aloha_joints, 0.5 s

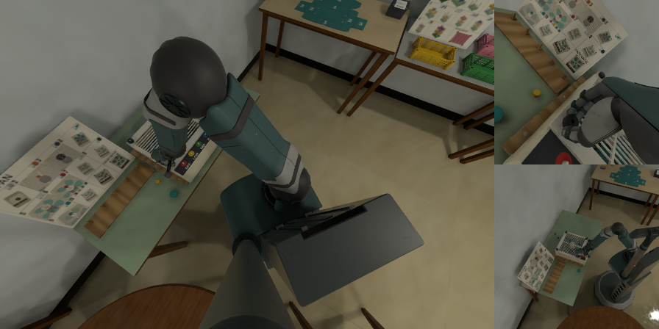R joints -48 31 126 -14 0, 377 377 883, 0 0 -100, 66 75 0, 17, tips 15 29 124, 24 61 125, 7 62 125. Torso joints 647. Base. Camera -8 152 1573, 34 -13 -93, -37 -93 0
[-0.841, 0.538, 2.204, -0.246, -0.003, 0.18, 0.015, 0.029, 0.124, 0.024, 0.061, 0.125, 0.007, 0.062, 0.125, 0.647, 0.000, 0.000, 0.000]

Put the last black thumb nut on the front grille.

[-0.841, 0.554, 2.200, -0.260, -0.004, 0.02, 0.015, 0.040, 0.121, 0.022, 0.056, 0.123, 0.007, 0.056, 0.123, 0.647, 0.000, 0.000, 0.000]
